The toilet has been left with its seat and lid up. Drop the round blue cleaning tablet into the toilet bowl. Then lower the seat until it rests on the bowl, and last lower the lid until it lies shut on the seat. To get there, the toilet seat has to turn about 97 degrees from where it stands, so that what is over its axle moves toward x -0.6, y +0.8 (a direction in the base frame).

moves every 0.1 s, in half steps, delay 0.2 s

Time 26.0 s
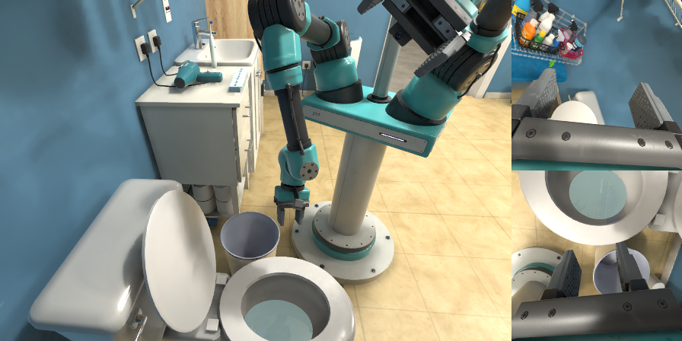C538 R524660389495593464402488483046 L545520333432519429435440547094

R418436515491514485497
R414436513489514486500
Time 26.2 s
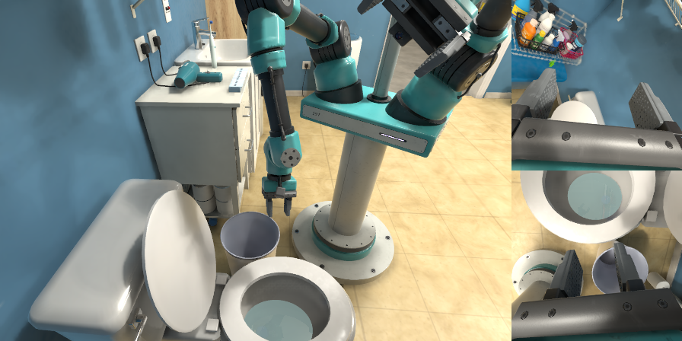C538 R515653391499592461401494488042 L545520333432519429435440547094

R415440510489514486500
R412440510489514489500
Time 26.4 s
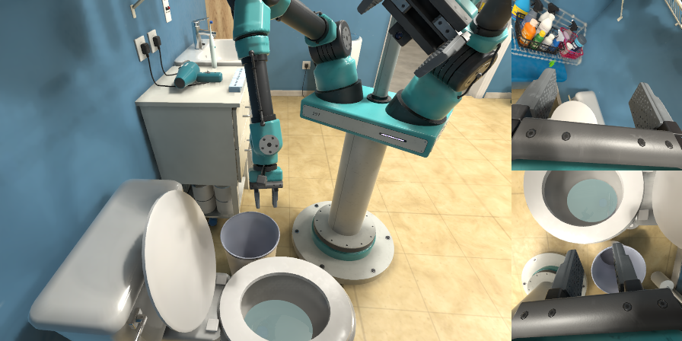C538 R506646392502591458400499494039 L545520333432519429435440547094

R412442507490512490500
R408444505490510490500
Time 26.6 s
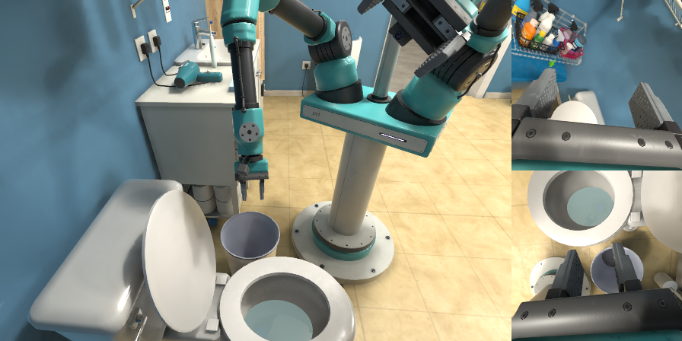C538 R496639394504589454400505499039 L545520333432519429435440547094

R407446504489510493500
R406448502489510496500
